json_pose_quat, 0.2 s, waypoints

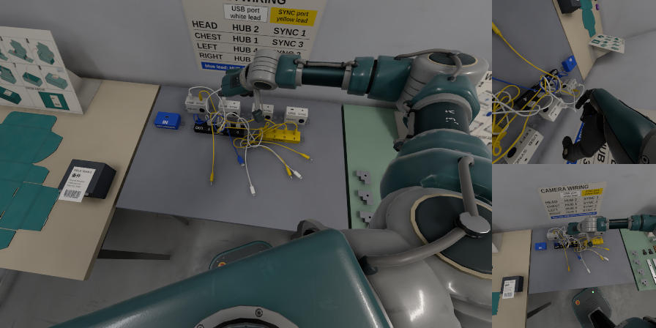R 592 -158 189, 42 -33 -84, 42 90 -15, 40, tips 15 9 115, 15 84 116, 6 43 74, -10 40 66, -21 39 60. Base. Head -18 65. Camera 111 -23 741, 39 -13 -91, -31 -95 0
{"arm": {"position": [0.592, -0.158, 0.189], "rotation": [0.249, 0.187, 0.942, -0.127], "gripper": 0.040, "thumb": [0.015, 0.009, 0.115], "index": [0.015, 0.084, 0.116], "middle": [0.006, 0.043, 0.074], "ring": [-0.010, 0.040, 0.066], "little": [-0.021, 0.039, 0.060]}, "base": [0.000, 0.000, 0.000], "head": [-0.316, 1.142]}

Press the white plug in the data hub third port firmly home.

{"arm": {"position": [0.581, -0.169, 0.189], "rotation": [0.189, 0.195, 0.953, -0.135], "thumb": [0.015, 0.010, 0.115], "middle": [0.006, 0.044, 0.074], "little": [-0.021, 0.039, 0.059]}}
